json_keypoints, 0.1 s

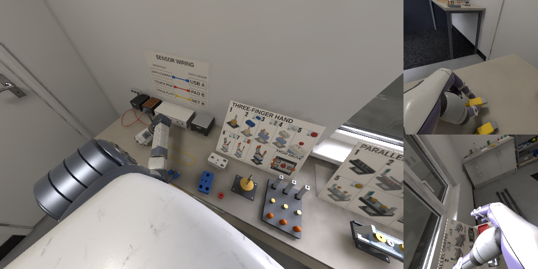R 431 -340 552, 86 -6 -50, -12 -99 -9, 96, tips 15 -12 123, 21 106 124, 4 106 125, -13 107 122, -28 104 102. L 265 661 31, -3 64 -77, 100 5 0, 3, tips 15 -33 124, 16 -57 126, 6 -44 70, -10 -40 62, -21 -40 56. Base. Head 39 51. Camera 110 48 685, 49 40 -77, 63 -78 0
{"right": {"points": [327.0, -333.2, 612.4, 437.6, -282.6, 557.8, 423.8, -397.3, 547.0], "thumb": [14.9, -12.0, 123.1], "index": [21.1, 105.6, 124.2], "middle": [3.9, 106.3, 125.3], "ring": [-12.5, 106.7, 121.6], "little": [-28.1, 104.4, 102.2]}, "left": {"points": [269.1, 584.3, 122.8, 276.6, 662.1, 31.0, 253.6, 660.9, 31.0], "thumb": [14.7, -32.6, 124.2], "index": [15.7, -57.5, 125.6], "middle": [6.3, -43.6, 70.2], "ring": [-9.9, -39.9, 62.2], "little": [-21.0, -39.7, 56.1]}, "base": [0.0, 0.0, 0.000], "head": [0.677, 0.885]}

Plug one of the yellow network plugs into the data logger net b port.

{"right": {"points": [326.8, -333.7, 612.3, 437.3, -283.1, 557.8, 423.6, -397.7, 546.9]}, "left": {"points": [283.6, 568.0, 155.0, 298.6, 644.4, 63.2, 278.6, 645.7, 63.2], "thumb": [17.1, -52.5, 117.2], "index": [19.0, -38.1, 117.6], "middle": [6.3, -43.6, 67.8], "ring": [-9.9, -39.9, 59.6], "little": [-20.0, -40.0, 54.1]}}
